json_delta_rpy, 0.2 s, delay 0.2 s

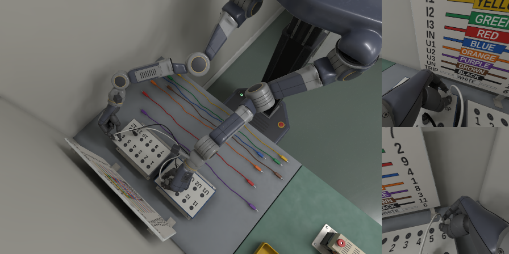R 782 -291 117, 29 61 -73, 90 -43 0, 1, tips 15 35 125, 16 57 126, 7 45 62, -10 43 56, -22 42 51. L 776 -12 116, 40 -55 -73, -81 -58 0, 1, tips 16 -35 124, 16 -57 126, 6 -45 62, -10 -43 55, -22 -42 51. Base. Camera 765 182 1082, -22 -26 -94, -68 73 -5

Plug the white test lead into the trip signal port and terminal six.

{"right": {"position": {"x": -1.2, "y": 1.0, "z": -2.7}, "grip": 0.00, "thumb": {"thumb_x": 1.1, "thumb_y": 5.7, "thumb_z": -3.3}, "index": {"index_x": 1.1, "index_y": -5.0, "index_z": -3.0}}, "left": {"position": {"x": -0.4, "y": 0.0, "z": -3.0}, "grip": 0.00}}
